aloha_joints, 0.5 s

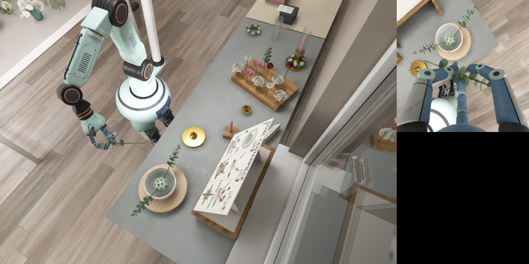R joints 84 3 113 37 56 51, 154 -423 356, 43 -15 -89, -83 -46 -32, 24, tips 0 -18 145, 17 10 146, -21 9 146. Torso joints 303. Base. Camera 760 -616 1236, -30 40 -87, 87 49 -7
[1.474, 0.058, 1.968, 0.639, 0.985, 0.897, 0.17, 0.000, -0.018, 0.145, 0.017, 0.010, 0.146, -0.021, 0.009, 0.146, 0.303, 0.000, 0.000, 0.000]

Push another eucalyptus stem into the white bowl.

[1.271, 0.104, 1.991, 0.312, 0.799, 1.750, 0.07, -0.001, -0.013, 0.143, 0.010, 0.009, 0.144, -0.008, 0.002, 0.139, 0.303, 0.000, 0.000, 0.000]
